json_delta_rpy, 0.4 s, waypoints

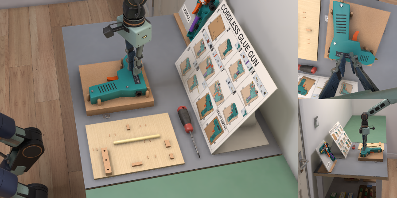R 552 -25 921, 1 0 -100, -44 90 0, 16. Base. Camera 338 -1027 1880, 17 66 -73, 97 -23 3

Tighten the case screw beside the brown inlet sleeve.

{"arm": {"position": {"x": 7.6, "y": 10.2, "z": -2.5}, "rotation": {"roll": 0.0, "pitch": 0.0, "yaw": 48.4}}, "base": {"forward": 0.1, "left": 0.1, "turn_left": 0.0}}
